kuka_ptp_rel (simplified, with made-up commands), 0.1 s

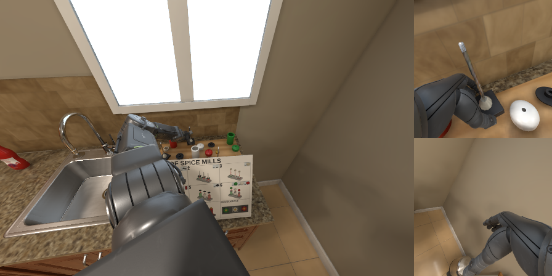R joints -9 133 43 118 112 -68 54, 429 -198 1472, 0 0 -100, 100 0 0, 81, tips 13 -10 103, 18 89 104, 3 90 105, -11 90 102, -24 88 86. L joints -6 79 -38 58 57 -6 91, 366 719 976, 40 -14 -91, -34 -94 0, 31, tips 12 -10 105, 11 -68 105, 5 -38 52, -8 -34 48, -18 -34 43. Torso joints 941. Base. Head 58 42. Camera 96 74 1618, 39 63 -67, 85 -53 0

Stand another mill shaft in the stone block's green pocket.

R: PTP_REL {A1 0.04, A2 -0.03, A3 0.02, A4 0.12, A5 -0.04, A6 -0.01, A7 0.10}
L: PTP_REL {A1 3.73, A2 1.04, A3 -4.78, A4 0.60, A5 -3.78, A6 1.56, A7 3.97}
L: GRIP(15.1)
